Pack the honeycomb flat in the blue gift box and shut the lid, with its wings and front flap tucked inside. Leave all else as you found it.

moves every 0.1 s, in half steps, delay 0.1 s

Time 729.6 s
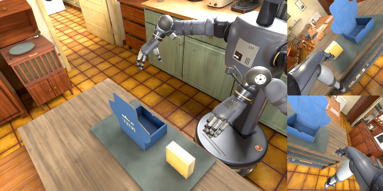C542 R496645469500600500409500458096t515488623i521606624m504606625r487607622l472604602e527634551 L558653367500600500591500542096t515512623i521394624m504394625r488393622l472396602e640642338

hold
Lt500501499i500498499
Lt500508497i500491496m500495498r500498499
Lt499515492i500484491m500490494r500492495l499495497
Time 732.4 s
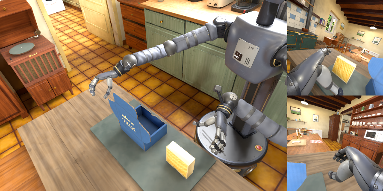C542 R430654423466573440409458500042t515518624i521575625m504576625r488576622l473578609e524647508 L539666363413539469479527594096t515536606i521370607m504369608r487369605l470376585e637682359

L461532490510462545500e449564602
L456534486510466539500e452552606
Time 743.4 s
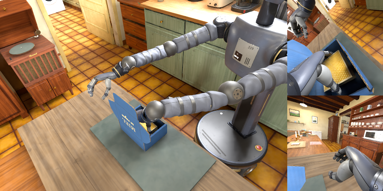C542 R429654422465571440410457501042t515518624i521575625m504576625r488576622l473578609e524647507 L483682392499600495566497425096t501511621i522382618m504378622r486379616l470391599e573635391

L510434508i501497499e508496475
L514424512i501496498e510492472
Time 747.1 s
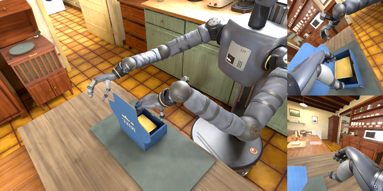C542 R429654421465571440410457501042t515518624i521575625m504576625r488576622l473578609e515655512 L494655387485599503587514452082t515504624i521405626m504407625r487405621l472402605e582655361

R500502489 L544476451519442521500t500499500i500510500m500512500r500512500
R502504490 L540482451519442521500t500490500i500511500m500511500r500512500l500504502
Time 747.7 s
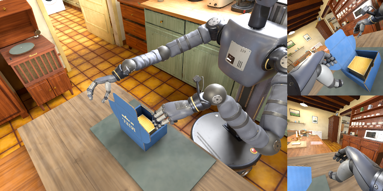C542 R429655417465571440410457501042t515518624i521575625m504576625r488576622l473578609e515655508 L506649369455589503587543526053t515491625i521423626m504424625r487423622l473419609e603672355

R502502490 L518504447517442522500t500498500i500503500m500501500l500503500
R503502486 L504508450517440522500t501489499i500508499m500504499
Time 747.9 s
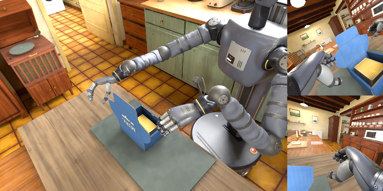C542 R429655416465571440410457501042t515518624i521575625m504576625r488576622l473578609e515655508 L507649364449586500578546542047t515486625i521424626m504424625r487424622l473419609e605675356

R507502483 L488512450519440521500t500499500i500501500m499500500
R510502480 L465522449519440521500t501487498i500504499m500503499
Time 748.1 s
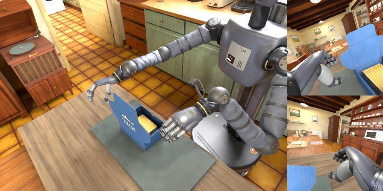C542 R430656415465571439410457501042t515518624i521575625m504576625r488576622l473578609e515655507 L507650358442581494562549561041t515483624i521429625m504426625r487424622l473422609e606679359

R512504477 L446526447518442520500t499500500i500496500m500498500
R513504475 L437528454516448519500t500501500
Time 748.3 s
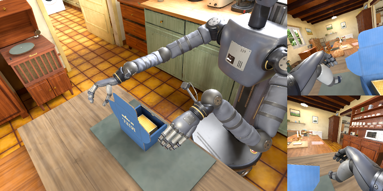C542 R431656412465571439410457501042t515518624i521575625m504576625r488576622l473578609e515655505 L503652352438577486543548577036t516479624i521429625m504427625r487424622l473422609e603682365

R513502479 L438524461513454516500m500498501
R511500485 L452518476509466510500e458482524
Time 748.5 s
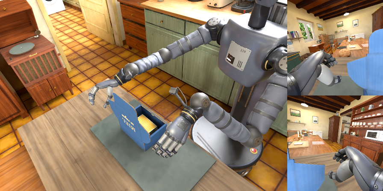C542 R432656410465571439410457501042t515518624i521575625m504576625r488576622l473578609e516656503 L496655347436574479524545586040t515481624i521426625m504425625r487424622l473422609e597683371

R506500490 L467512486506478507500e476478496
L484506491e490486492
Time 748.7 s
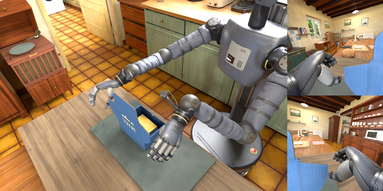C542 R433656408465571440410457502042t515518624i521575625m504576625r488576622l473578609e516656502 L492656344436572474513544589042t515482624i521425625m504425625r487424622l473422609e592681374

hold
L499500502500500500500
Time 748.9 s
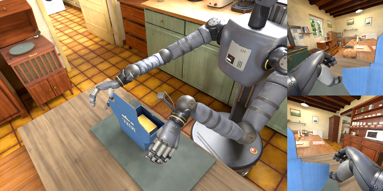C542 R433656408465571440410457501042t515518624i521575625m504576625r488576622l473578609e516656501 L491656343436572473510543590042t515482624i521425625m504425625r487424622l473422609e591680373

L499500502
R502500501 L499500502
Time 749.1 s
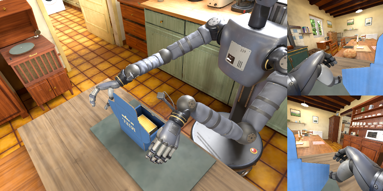C542 R434656408465571440410457501042t515518624i521575625m504576625r488576622l473578609e516656501 L491656343436572473510543590042t515482624i521425625m504425625r487424622l473422609e591679373

R506500496 L495500507
R512500492 L493500512
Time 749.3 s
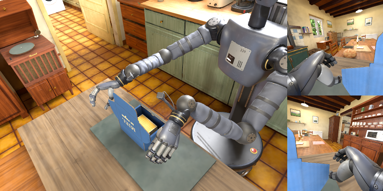C542 R434656408465571440410457501042t515518624i521575625m504576625r488576622l473578609e516656501 L490657344436572473510543590042t515482624i521425625m504425625r487424622l473422609e590679373

R518500492 L492500518e496496500
R526500495 L496500524e498494495
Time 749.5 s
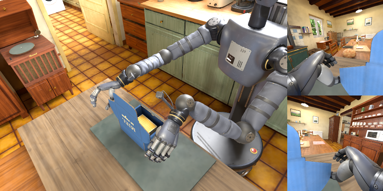C542 R435656407465571440410457501041t514519624i521575625m504576625r488576622l473578609e517656501 L489657345436572473510543590042t515482624i521425625m504425625r487424622l473422609e590679374

R535500499 L503500534500502500500e503496493
R544500499501498498500t503495501 L508500542502504501500e503504499
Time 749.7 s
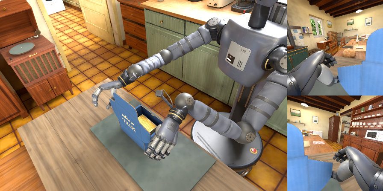C542 R438656408464572440410457502037t511523623i521575625m504576625r488576622l473578609e517657502 L490656347436572472510543590038t511478624i521425625m504425625r487424622l473422609e590679373

R551500497499496497500t506493501e502514520 L507500551504506502500t506506501e501510509
R555502492498492495500t508492502 L502502557504510500500t508508502e498510516
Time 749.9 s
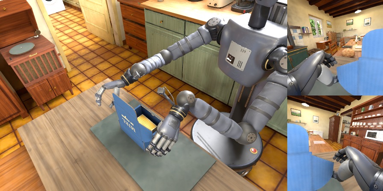C542 R442656408465572440410457501036t510524623i521575625m504576625r488576622l473578609e517659504 L491656351435572474511543590036t509476623i521425625m504425625r487424622l473422609e590679373

R549502486497486492500t508491501 L495502554506514500500t509509502e499506513
R538500481498480490500t506494501 L487502542510520502500t507507501e502498496
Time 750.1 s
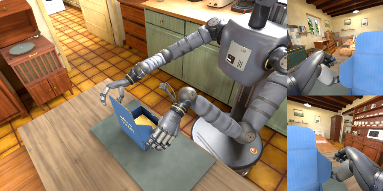C542 R448656408469572438409459497041t514519624i521575625m504576625r488576622l473578609e517660507 L492656358434572478515541590040t514480624i521425625m504425625r487424622l473422609e590680374

R526494478498472488500t504496500 L482496527513526501500e504492484
R516486476497468486500 L480490518514532502500e503490482
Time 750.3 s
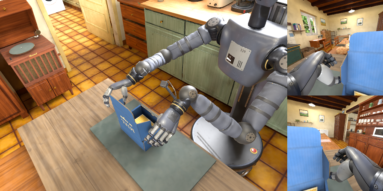C542 R452656405478572435408462490044t516516625i521575625m504576625r488576622l473578609e517660508 L490656362432572487523538590044t516484625i521425625m504425625r487424622l473422609e591680374

R512482477496468483500 L479488515517534501500t503501500
R510484476497468481500t502499500 L478490512517534501500
